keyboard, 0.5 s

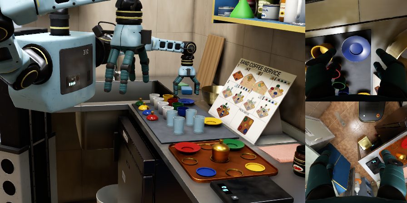R -52 191 861, 0 100 0, 37 0 93, 112, tips 19 -66 131, 19 66 131, -19 66 131, -19 -66 131. L 183 453 1843, 1 100 -7, 99 -1 12, 91, tips 19 53 131, 19 -53 131, -19 -53 131, -19 53 131. Base. Camera 526, 1 27 96, 100 -3 0

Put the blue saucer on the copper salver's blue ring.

L> f38 s1 z3 index 0 -1 0 middle 0 -1 0
